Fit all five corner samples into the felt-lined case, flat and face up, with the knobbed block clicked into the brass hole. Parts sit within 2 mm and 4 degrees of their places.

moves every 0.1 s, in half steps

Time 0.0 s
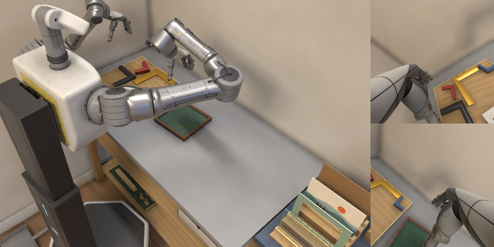C544 R495734578500600500567500574103t509490633i525612635m507613635r489613631e538688496 L421729646500600500433500426104t509510633i525388635m506387635r489387631e348745619

R500498498 L500498496
R500494498 L500494498
R500484496e500486500 L498482498e502484500
R498468496e500472500 L498468498e500468500
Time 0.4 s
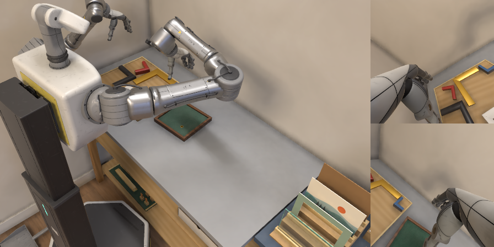C544 R495733578500600500567500574103t509490633i525612635m507613635r489613631e538687496 L421728647500600500433500426104t509510633i525388635m506387635r489387631e348744620

R498454496e500460500 L498454496e502456500
R498444496e500452500 L498444496e506450505
R500444498e500452500 L500444496e508450505
R500452498e500456500 L500452496e504454502
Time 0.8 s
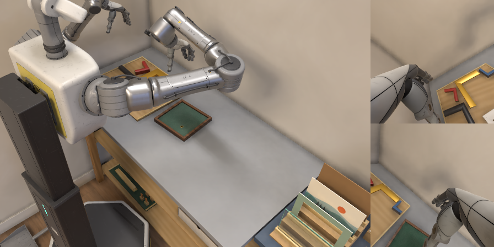C544 R495721578500600500567500574103t509490633i525612635m507613635r489613631e538677496 L421716646500600500433500426104t509510633i525388635m506387635r489387631e348734620

R500460498e500462500 L500456496e502458500
R500456496e500460500 L500454498e502456500
R498454496e500458500 L500454498e502456500
R498454496e500458500 L500454496e502456500
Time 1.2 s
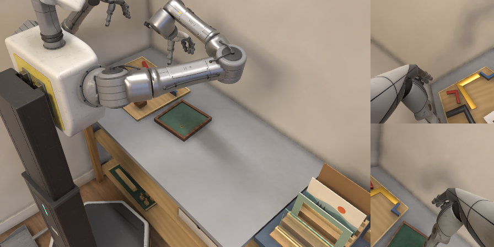C544 R495712578500600500567500574103t509490633i525612635m507613635r489613631e538668496 L421707647500600500433500426104t509510633i525388635m506387635r489387631e348725620

R498456496e500460500 L498454496e502456500
R500458498e500460500 L498456496e500458500
R500466498e500466500 L500466496e498464496
R500480496e500480500 L500480498e498478496
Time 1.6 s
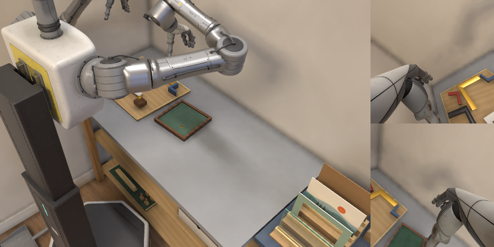C544 R495704578500600500567500574103t509490633i525612635m507613635r489613631e538659496 L421699646500600500433500426104t509510633i525388635m506387635r489387631e348716620

hold
hold
hold
hold
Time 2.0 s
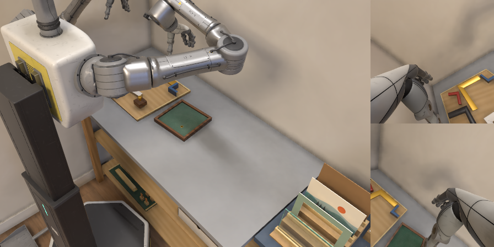C544 R495704578500600500567500574103t509490633i525612635m507613635r489613631e538659496 L421699647500600500433500426104t509510633i525388635m506387635r489387631e348715619

R498498498
B498498495
B493492483
B486485467
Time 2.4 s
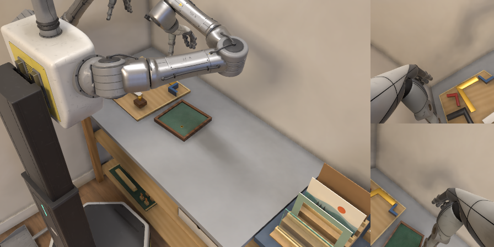C544 R496705576500600499569500573103t509490633i525612635m507613635r489613631e538659491 L424700646500600499431500427104t509510633i525388635m506387635r489387631e351715619

B479478452
B474473440
B471469432
L499496494 B469468428
